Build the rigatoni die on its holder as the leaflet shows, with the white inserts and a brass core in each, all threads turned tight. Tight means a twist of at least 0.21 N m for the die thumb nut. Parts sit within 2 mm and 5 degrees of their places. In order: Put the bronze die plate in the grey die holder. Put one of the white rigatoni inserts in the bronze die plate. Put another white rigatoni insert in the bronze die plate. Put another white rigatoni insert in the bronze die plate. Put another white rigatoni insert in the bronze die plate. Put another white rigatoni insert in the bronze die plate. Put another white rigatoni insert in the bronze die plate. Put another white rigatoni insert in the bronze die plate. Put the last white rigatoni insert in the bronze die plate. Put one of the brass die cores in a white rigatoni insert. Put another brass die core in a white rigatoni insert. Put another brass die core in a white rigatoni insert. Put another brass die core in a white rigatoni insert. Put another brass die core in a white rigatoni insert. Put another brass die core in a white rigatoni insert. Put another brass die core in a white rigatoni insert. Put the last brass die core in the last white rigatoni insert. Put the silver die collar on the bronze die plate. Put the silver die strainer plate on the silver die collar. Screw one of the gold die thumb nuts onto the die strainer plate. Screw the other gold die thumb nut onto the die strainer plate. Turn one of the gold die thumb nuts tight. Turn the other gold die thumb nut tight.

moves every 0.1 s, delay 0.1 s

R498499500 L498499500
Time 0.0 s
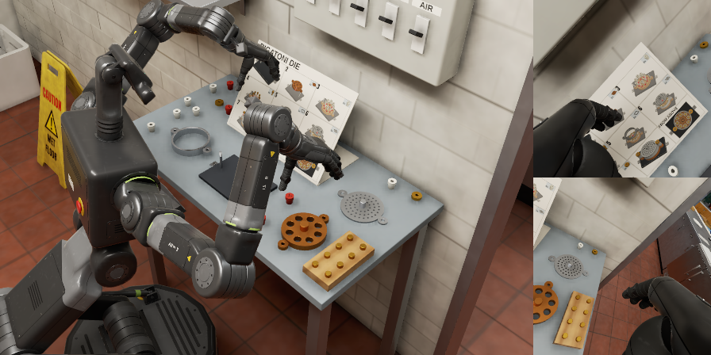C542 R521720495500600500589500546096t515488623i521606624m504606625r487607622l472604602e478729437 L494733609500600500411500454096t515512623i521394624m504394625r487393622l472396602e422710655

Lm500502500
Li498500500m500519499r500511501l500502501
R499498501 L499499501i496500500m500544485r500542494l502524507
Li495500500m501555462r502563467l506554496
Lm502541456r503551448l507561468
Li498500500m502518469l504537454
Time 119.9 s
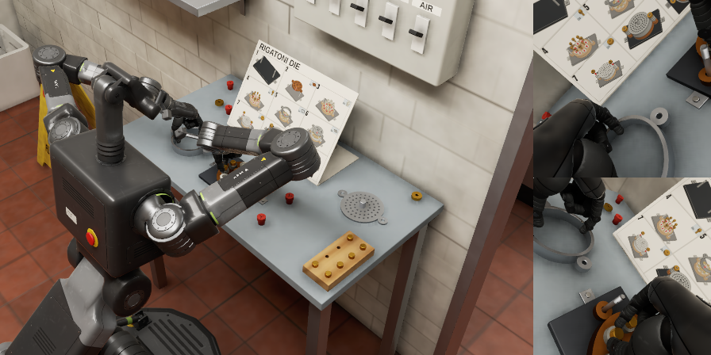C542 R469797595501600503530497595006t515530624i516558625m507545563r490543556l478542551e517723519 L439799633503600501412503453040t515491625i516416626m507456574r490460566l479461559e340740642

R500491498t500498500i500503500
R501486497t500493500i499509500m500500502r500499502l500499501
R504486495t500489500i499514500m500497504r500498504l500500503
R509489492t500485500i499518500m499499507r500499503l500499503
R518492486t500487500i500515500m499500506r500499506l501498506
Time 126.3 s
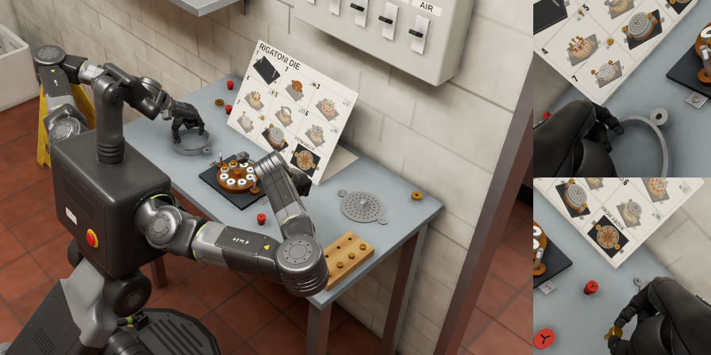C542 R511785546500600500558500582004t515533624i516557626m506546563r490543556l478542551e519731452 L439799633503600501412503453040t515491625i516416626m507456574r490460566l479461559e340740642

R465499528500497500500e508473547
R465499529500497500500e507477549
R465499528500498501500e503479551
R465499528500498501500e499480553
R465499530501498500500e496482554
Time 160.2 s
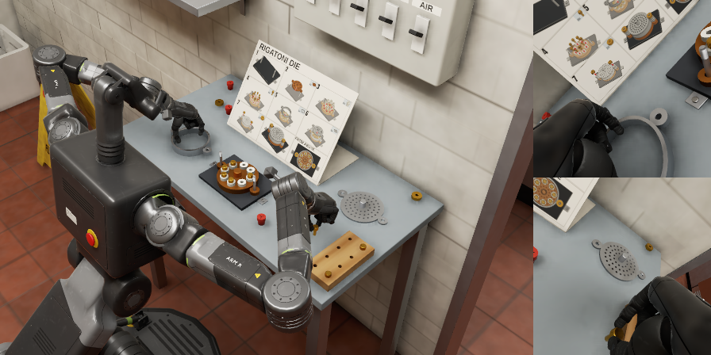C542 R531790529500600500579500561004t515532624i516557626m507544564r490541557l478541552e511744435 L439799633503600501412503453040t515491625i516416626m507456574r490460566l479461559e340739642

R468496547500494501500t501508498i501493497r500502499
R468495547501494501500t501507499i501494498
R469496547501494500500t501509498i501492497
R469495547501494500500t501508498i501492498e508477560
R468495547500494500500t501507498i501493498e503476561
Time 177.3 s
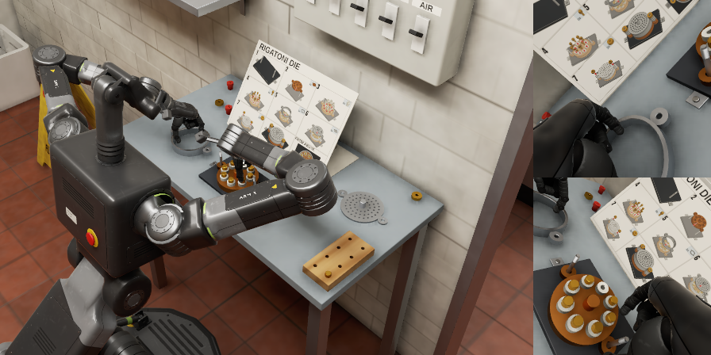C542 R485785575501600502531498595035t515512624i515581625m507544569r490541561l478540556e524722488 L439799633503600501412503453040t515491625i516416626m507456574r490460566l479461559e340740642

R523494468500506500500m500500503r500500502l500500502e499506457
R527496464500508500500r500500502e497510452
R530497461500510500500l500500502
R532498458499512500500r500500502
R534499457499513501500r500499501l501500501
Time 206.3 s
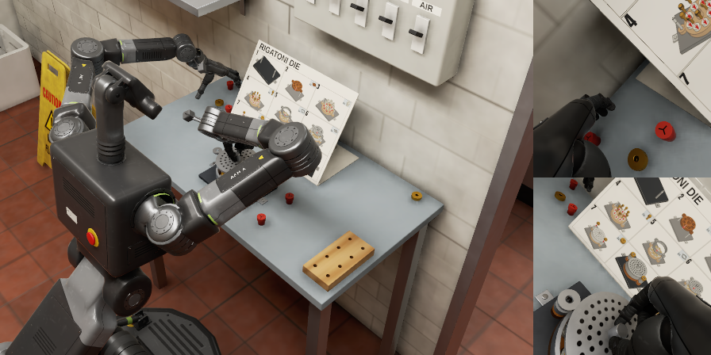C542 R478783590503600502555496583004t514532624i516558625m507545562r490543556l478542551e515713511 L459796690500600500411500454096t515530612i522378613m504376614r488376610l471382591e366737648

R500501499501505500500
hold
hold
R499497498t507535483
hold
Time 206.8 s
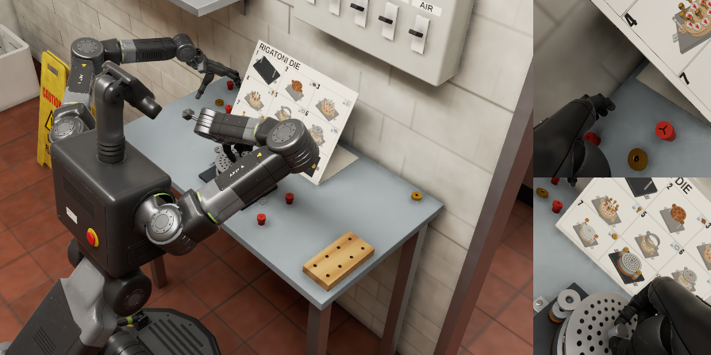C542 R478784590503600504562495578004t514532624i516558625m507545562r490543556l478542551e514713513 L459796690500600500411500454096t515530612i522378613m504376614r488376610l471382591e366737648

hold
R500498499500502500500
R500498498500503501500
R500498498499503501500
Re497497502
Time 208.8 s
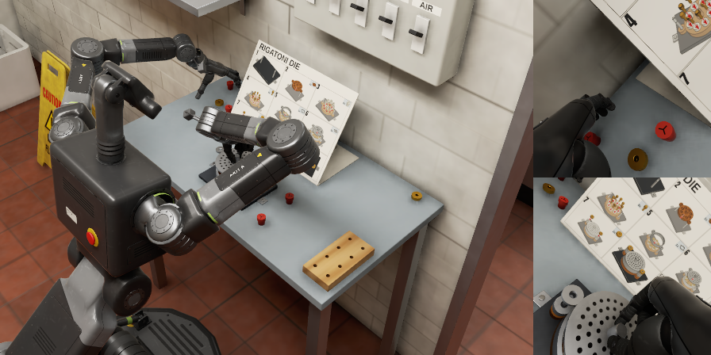C542 R478784590502600501559498580004t516532624i516558625m507545562r490543556l478542551e514713513 L459796690500600500411500454096t515530612i522378613m504376614r488376610l471382591e366737648

hold
R500498498
R500500498500499500500
R499502498
R499503499
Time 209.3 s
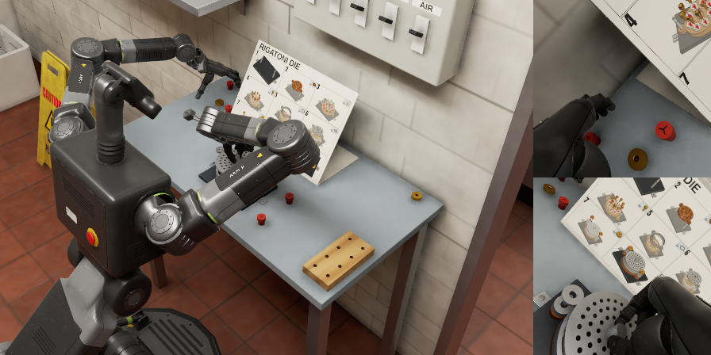C542 R479785590502600501559498581004t516532624i516558625m507545562r490543556l478542551e515714513 L459796690500600500411500454096t515530612i522378613m504376614r488376610l471382591e366737648

R500503499
R500503499
R500503498
R500504498
R500504498
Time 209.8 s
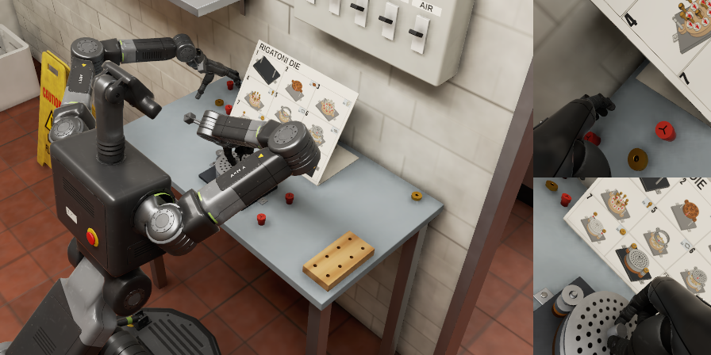C542 R478788590502600501559498581004t516532624i516558625m507545562r490543556l478542551e515715514 L459796690500600500411500454096t515530612i522378613m504376614r488376610l471382591e366737648

R499504499
R499503499e498499503
R500503498
R500501498
R500500498
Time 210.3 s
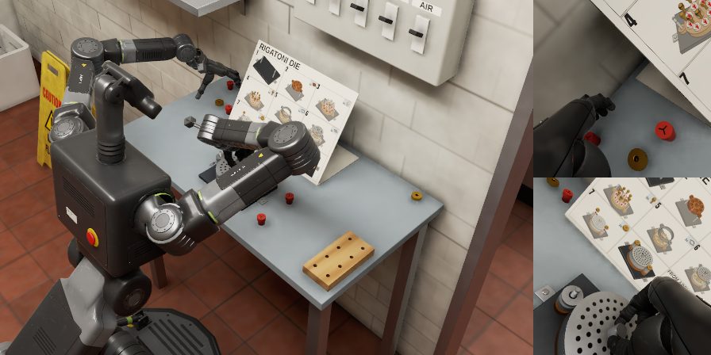C542 R478791590502600501559498581004t516532624i516558625m507545562r490543556l478542551e515716515 L459796690500600500411500454096t515530612i522378613m504376614r488376610l471382591e366737648

hold
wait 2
Lt500497502i500503503m500502501r500504502
Lt501492506i501508507m501506505r499526506l500511508
Lt501487509i502514510m502512509r500570491l503546515
Lt497485508i502509506m502514509r502576463l507573493
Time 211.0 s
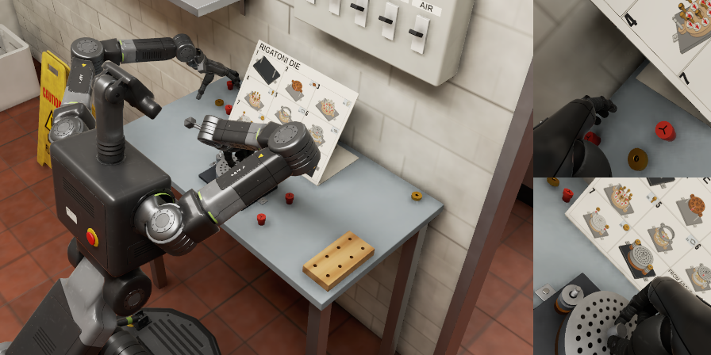C542 R478791590502600501559498581004t516532624i516558625m507545562r490543556l478542551e515716515 L459796690500600500411500454096t516525616i522382618m504380617r487393616l472389597e366737648

Lt500489505i501510505m502511506r504551454l507564462
Lt500494502r502516468l505532455
Lt501498501r501502486l502506476
hold
R500500499t503524491i505475488 Lr500500496l500500498
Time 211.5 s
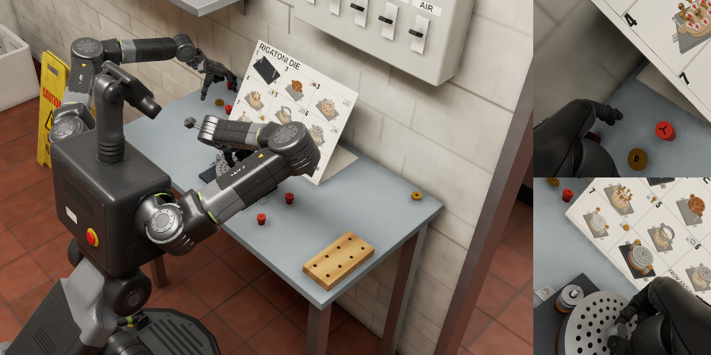C542 R478791590502600501559498581004t516532624i516558625m507545562r490543556l478542551e515716515 L459796690500600500411500454096t515512623i524394624m507393625r490459569l479461563e366737648

R500499499t501506499i501494498 Ll500500498
R500498498t500499500i500501500
R500498498t500499500i500501500 Ll500500498
R500495499t500499500i500501500
R499489499t500498500i500501500
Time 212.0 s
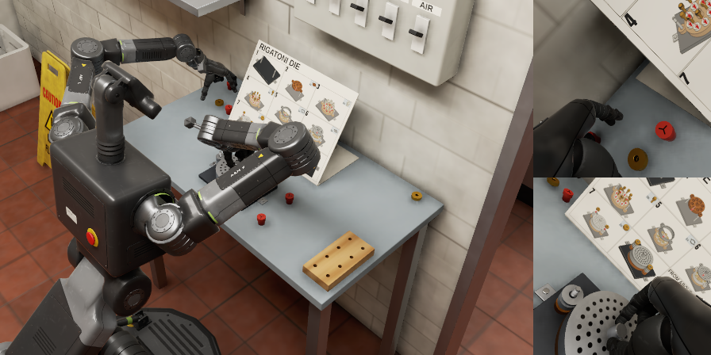C542 R478791590502600501559498581008t516530624i516561626m507545562r490543556l478542551e515716515 L459796690500600500411500454096t515512623i523394624m507393625r490460566l479461561e367737648

R500484498t500494499i499507499m500500502r500499502l500499501
R502483496t500489500i499514499m500497504r500497503l501498505
R505486492t500487500i500516499m500499505r500498506l500499503
R511490485t500492500i500511500m500499508r500499504l501499505
R519492477500501500500i500504500r500500503l500499504e509498470
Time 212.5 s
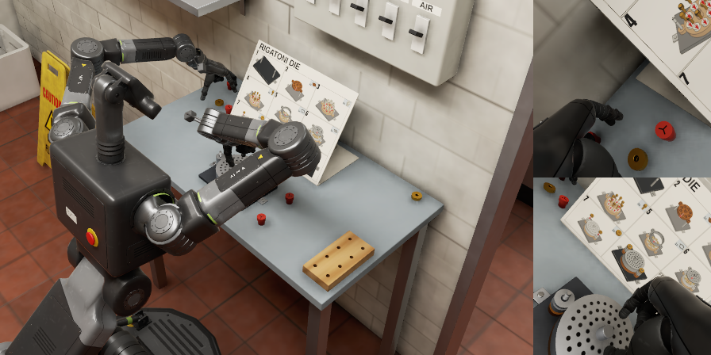C542 R480784588502600501559498581026t515518624i515575625m507543567r490540561l478540555e515714511 L459796690500600500411500454096t515512623i523394624m507393625r490460566l479461560e367737648

R527493468500503500500m499500506r500500502e511500459
R532493461500506500500r500500502l500499502e512504451
R534494458500508500500r500500502e510507448
R535493458500509501500r500500502l501500501e507508444
R535493458499510501500r500500502
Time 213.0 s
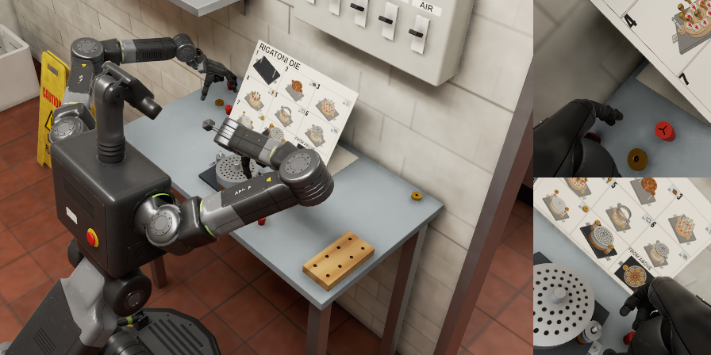C542 R497781568502600501567498574029t515516624i515577625m506543574r490540564l478539559e521716483 L460796689500600500411500454096t515512623i524394624m507393625r490460566l479461560e366737648

R535494458499510501500
R535494458499510501500
R534494458500509500500e494520447
R530494462500507500500e491519453
R526495468500505500500
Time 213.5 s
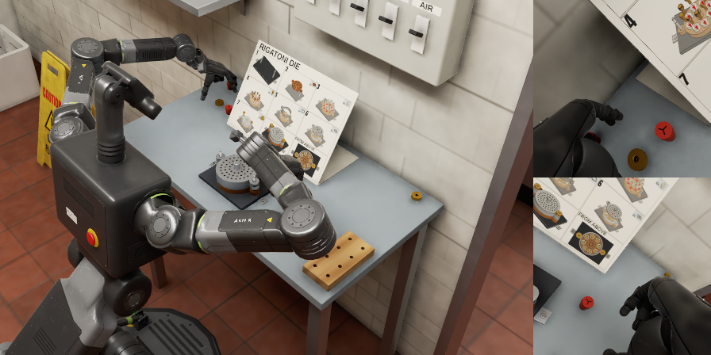C542 R513778549500600501578499563029t515516624i515577625m506543574r490540566l479539559e520724460 L460796689500600500411500454096t515512623i524394624m507393625r490460566l479461560e367737648

R520497476499503500500
R513497485
R506498492
hold
hold
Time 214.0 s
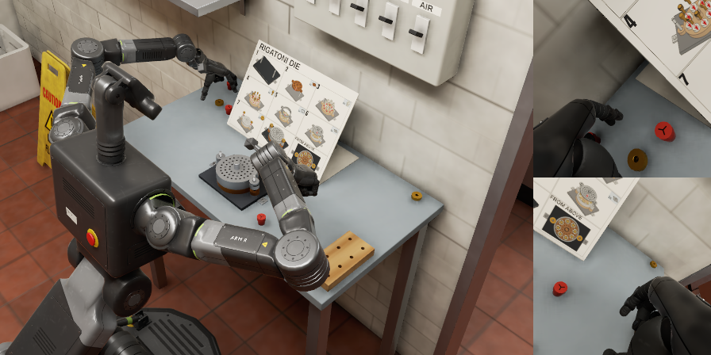C542 R520777539500600500580500560029t515516624i515577625m506543574r490540566l479539559e516731446 L460796689500600500411500454096t515512623i524394624m507393625r490460566l479461560e367737648

hold
hold
hold
R499499500
hold
R499499500
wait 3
Rt499496501i501506501m500500506
Rt499486502i501514502m499504525
Rt500477500i505524500m499528545
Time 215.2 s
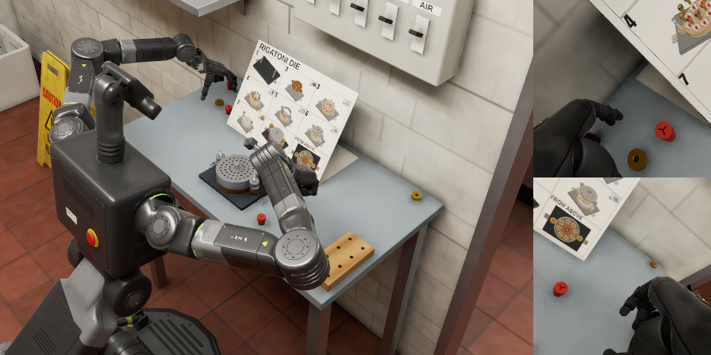C542 R520777540500600500580500560030t515516624i515579625m506543575r490540566l479539559e517731447 L460796689500600500411500454096t515512623i523394624m507393625r490460566l479461560e367737648

Rt500477498i507521498m501552542
Rm501553525
Rt500493498i504505499m501537506
Rm500518500
hold
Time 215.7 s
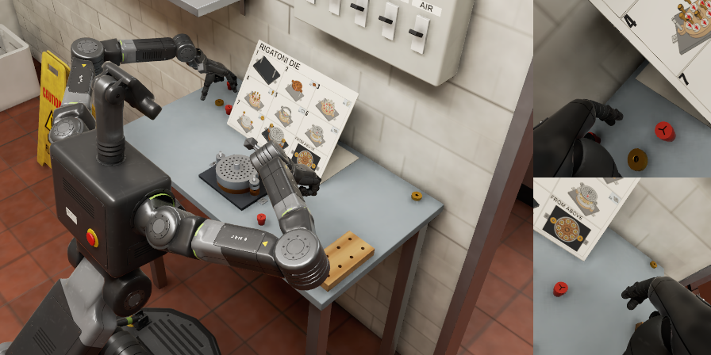C542 R520777540500600500580500560096t515489623i523605624m506599626r490540566l479539559e517731447 L460796689500600500411500454096t515512623i524394624m507393625r490460566l479461560e367737648

hold
hold
hold
R506500502t500509502i500497501m500497500
R514501504t500514502i500491501m500491500
R524503508501502500500t500516501i500489500m500488500
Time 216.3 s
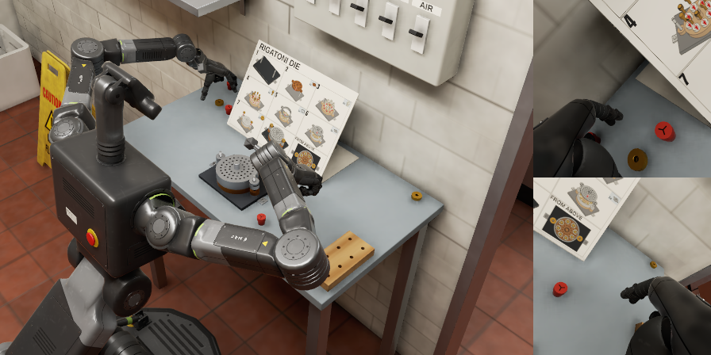C542 R521777540500600500580500560096t515490623i524604625m506606625r490540566l479539559e517731447 L460796689500600500411500454096t515512623i524394624m507393625r490460566l479461560e367737648

R533505510501505500500t500511500m500488500
R541506513502508501500t500503500i500497498m500489500e505496511
R545506514503510501500t500502500i500500499m500495500
R547506515504512500500i500495500m500496500
R548507515504513500500
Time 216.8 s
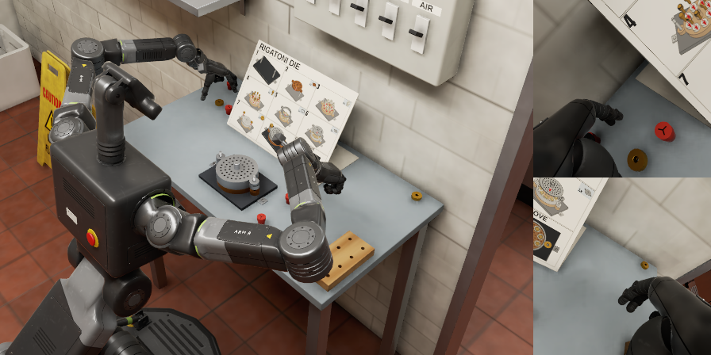C542 R539780546499600502586500552070t515505625i524592625m506589625r490540566l479539559e519730452 L460796689500600500411500454096t515512623i524394624m507393625r490460566l479461560e367737648

R549506516505515501500t500503500i500499500
R549506516505516501500t501515499i500495500m500492499r500501498l500500498e508497527
R548507516505516500500t500504500i500497500m500497500r500501500l500500499e507495529
R548507516505516500500t500496500i500499500m500501500r500500501l500500501
R548506515505516501500l500500501
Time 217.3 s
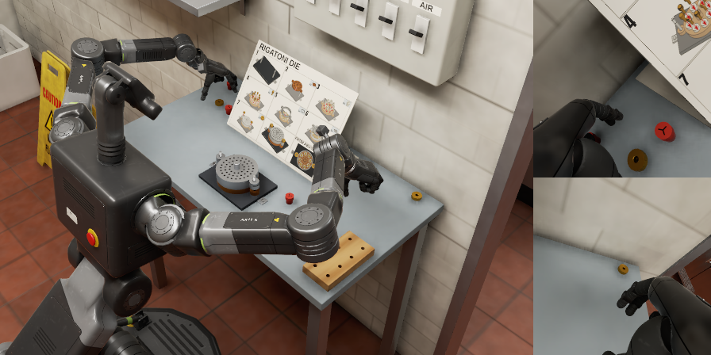C542 R565785554498599510596499528053t516515624i523585625m506583625r490541565l479539558e524729465 L460796689500600500411500454096t515512623i524394624m507393625r490460566l479461560e366737648

R549507515504516501500
R548507516504514500500
R547507516504513500500
R546508515504511500500e502511545
R542508514503509500500
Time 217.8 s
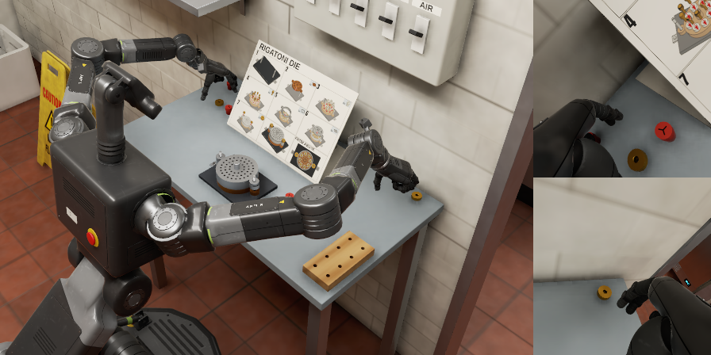C542 R590789563500599517600500502065t515507625i524587625m506587625r490540566l479539559e527733484 L460796689500600500411500454096t515512623i524394624m507393625r490460566l479461560e366737648

R535509513502506499500
R528510510
R518511506501502499500
R510510503
R504506501
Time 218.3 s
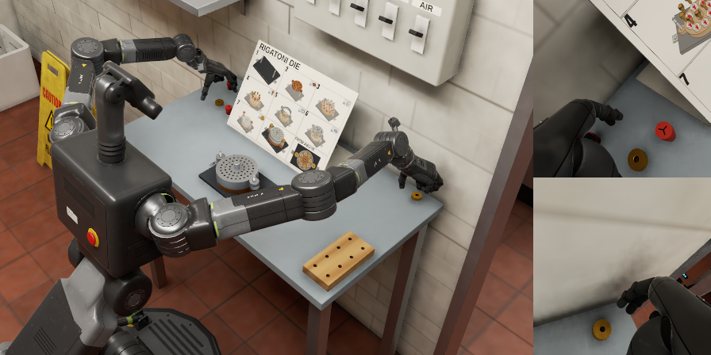C542 R608795568501598520600501493065t515507625i524587625m506587625r490540566l479539559e526741504 L460796690500600500411500454096t515512623i524394624m507393625r490460566l479461560e366737648

hold
hold
hold
R500506501t500506500i500495500m500494500 L499500500t500495501i500505501m500507500
R501514503500499500500t500511500i500489500m500489500 L499501501t500489501i500511501m500512500
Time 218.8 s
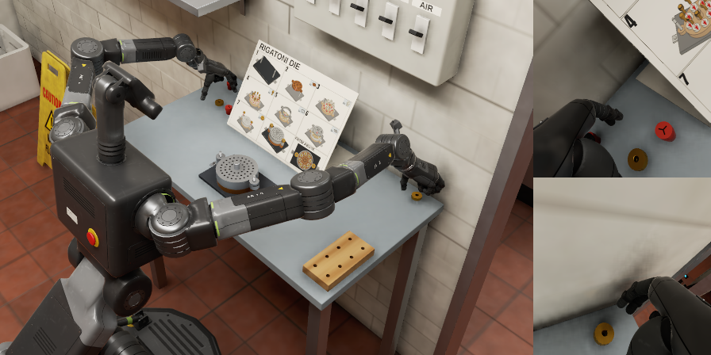C542 R609797569502598520600500492065t515507625i524586625m506586625r490540566l479539559e526743506 L459796689500600500411500454096t515512623i523395624m507393625r490460566l479461560e366737648

R501519505t500512500i500488500m500488500 L500502501t500489501i500512501m500513501
R501518504t500511500i500488500m500488500 L500502500t500487500i500511500m500513500
R500514502t500510500i500488500m500488500 L500502500t500488500i500511500m500512500
R499509501t500510500i500488500m500488500 L499503500t500488500i500511500m500512500
R499504499t500510500i500494500m500495500 L499507500t500487500i500511500m500512500
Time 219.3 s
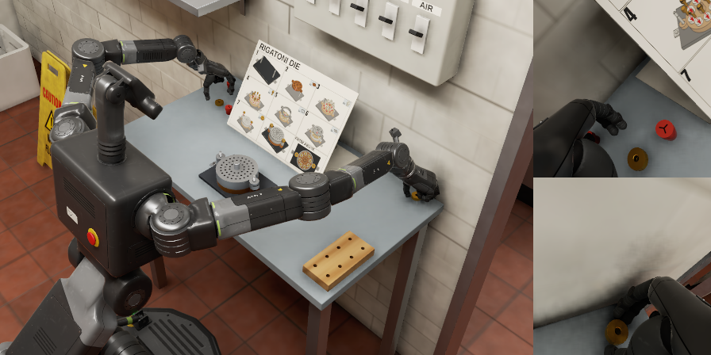C542 R610806571501598520600500493030t515523625i524568626m506568625r490540566l479539559e525749511 L460798690500600500411500454065t515493624i523413626m507414625r490460566l479461560e367738648

Rt500501500i500494500m501500500 L499511500t500489500i500511500m500512500
R498501499t500506498i500497499m500497499r500500499 L500514500t500490500i500512500m500512500e505504501
Rt501512496i499494498m500494498r500500497l501500497 L500514500t500491500i500513500m500512500e506502501
Rt501518495i498492497m499491497 L500512500t500491500i500513500m500512500e505504501
Rr500500497 L500508499t500490500i500506500m500505500
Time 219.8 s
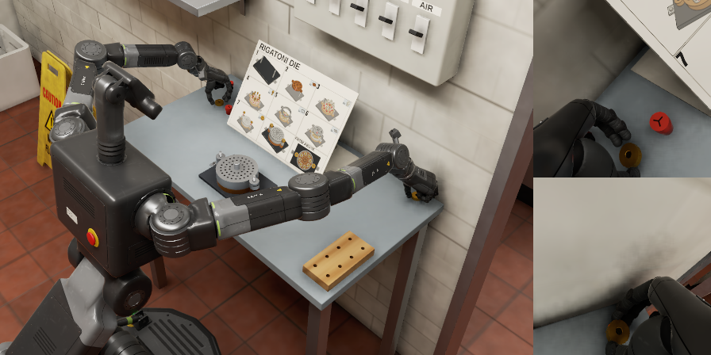C542 R610806571501598520600500493023t515526624i524564626m506565625r490540564l479539558e525750511 L459805691500600500411500454030t515477625i523432626m507433625r490460566l479461560e368739648

Rt501517495i499491497m500491497r500500497l501500498 L500504499t500491500i500506500m500505500
Rt502517495r500500497l501500498 Lt500495499i500504499m500502499r500500499l500500499
R498495498r500500497l500500498 Lt501489496i499507497m499506497r500500497l501500497
R496490499r500500497l500500498 Lt502484494i498509496m499508496
R488486499 Lt502483495r500500497l501499497
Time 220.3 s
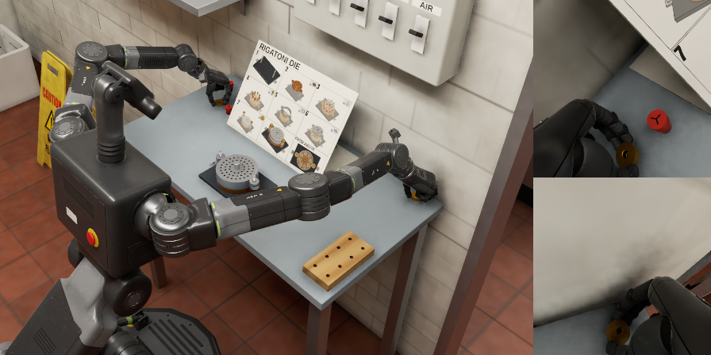C542 R610805571501598520600500493022t515527624i524563625m506565625r490540560l479539554e525750511 L460806691500600500411500454023t515475624i524437625m506437625r490460564l479461558e368740648

R478485499r500501498l500501498e506478477 Lt502482495i499509498m500508498r500500497l501499497
R465486500500496500500
R454487500500491500500 L498499498r500500497l500500498
R448488500500486500500m499490497r499501499l500501499 L499493498l500500498
R447489500500483500500 L499487497r500499497l500500498
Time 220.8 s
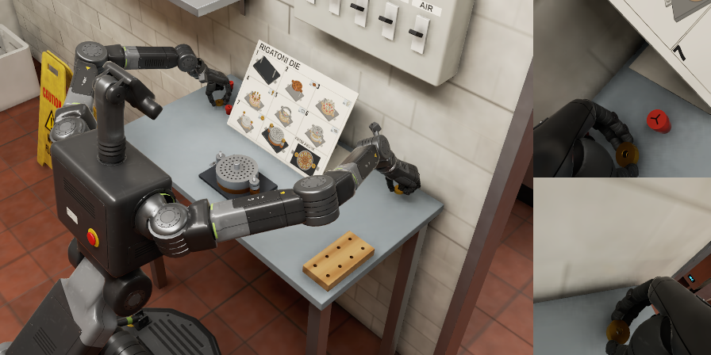C542 R591799572500598520600499504022t515527624i524563625m506565625r490541558l479540552e528737492 L459806691500600500411500454022t515474624i524437626m506437625r490460560l479460554e368740648

R450490500500481501500 L500481494
R453491501500480501500m500491496r500501499l500501499e499492476 L500480488r500499498l500499498
R457492500500481501500e498492479 L501480480
R459492500500481501500 L502482473500501500500
R460492501500480501500 L502484464500502500500r499499499l500499499
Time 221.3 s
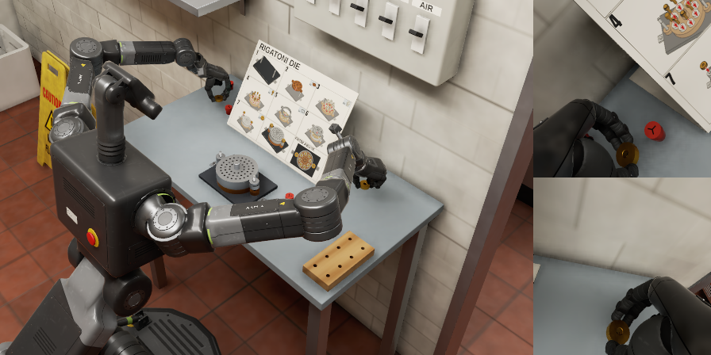C542 R569795573494598519594499534022t516526624i524563625m506564625r490542556l478542551e527733480 L460798685500600500411500454022t515474624i524437626m506437625r490459557l479459552e365737648

R462492501500480500500e500500492 L503483458500503500500e493486496
R462493500500481500500e499498488 L503485451500503500500
R462493500500481501500 L504485447500503500500
R463494500500481501500 L504487445500504501500
R463492501500481500500 L505487445500505500500
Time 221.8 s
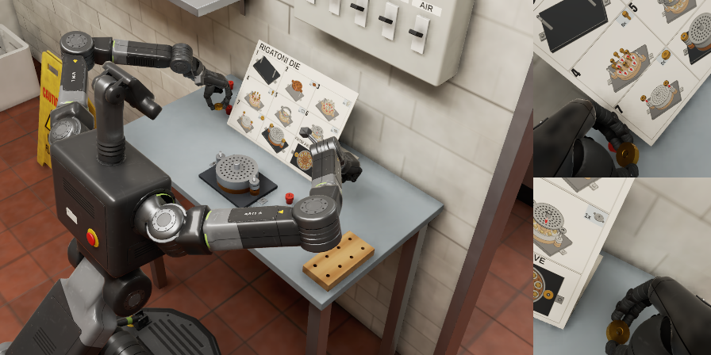C542 R549792573488598515577500564022t516526624i524563625m506564625r490542556l478542551e526732473 L461790661500600500409501459022t515474624i524437626m506437625r490458556l478459551e361731646

R463493501500481500500 L504488445499505500500e505488497
R461493501500481501500 L504487445499505500500e507486497
R460493500500481501500 L504487445500504501500e512485497
R459491500500481500500 L504487445500504500500e515484496
R457493501500481500500 L504489446500504500500
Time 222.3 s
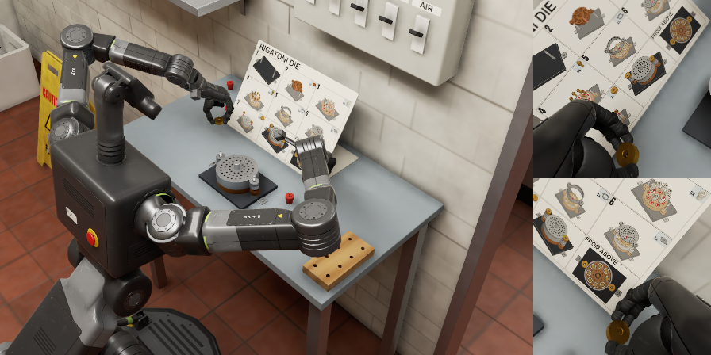C542 R529789574483598510551500586022t516526624i524563625m506564625r490542556l478542551e525732469 L464784633500600501406500466022t515474624i524437626m506437625r490458556l478459551e364724644

R454492501500481501500 L503491449499504500500
R451492501500482501500e500496507 L503494456
R448492501500483500500e500493509 L502497461499502500500
R449492501500485500500e500492511 L501502469
R455495501500489501500e500493512 L501505476500501500500
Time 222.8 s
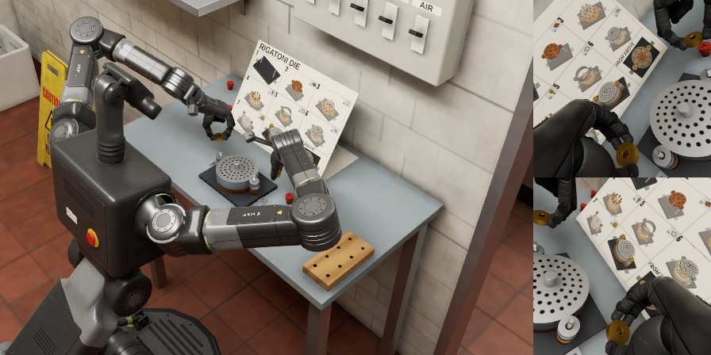C542 R504785575481598504520500598022t516526624i524563625m506564625r490542556l478542551e525730472 L465781609500600500404500471022t515474624i524437626m506437625r490458556l478459551e373717642

R467499501 L501509485
R478502501500498500500 L500510491
R489501500 L499506496
L499502499
hold
